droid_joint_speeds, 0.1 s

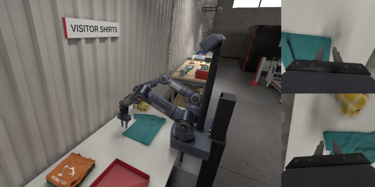R joints -2 70 2 50 -25 63 72, 652 -161 88, 0 0 -100, -84 -54 0, 30. L joints 5 58 10 77 -38 53 116, 572 179 87, 0 0 -100, 100 0 0, 30. Torso joints 590. Base. Camera -66 1118 889, 43 -82 -39, -88 -48 4

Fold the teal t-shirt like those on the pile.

[0.02, 0.07, 0.00, -0.03, -0.01, -0.05, -0.05, 0.73, 0.04, 0.09, -0.02, -0.08, -0.01, -0.03, -0.05, 0.72, 0.000, 0.000, 0.000, 0.00]
